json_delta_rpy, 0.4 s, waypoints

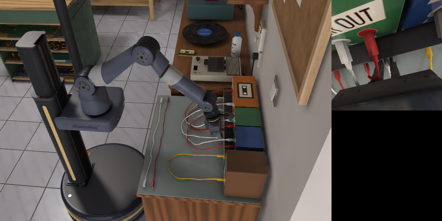R 684 -100 48, 29 1 -96, 2 -100 0, 18. Base. Camera 614 -1123 1154, -13 72 -68, 99 13 -5

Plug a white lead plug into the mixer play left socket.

{"arm": {"position": {"x": -39.3, "y": -29.0, "z": 57.7}, "rotation": {"roll": 0.0, "pitch": -0.1, "yaw": 1.0}}, "base": {"forward": 0.3, "left": 0.0, "turn_left": 0.0}}
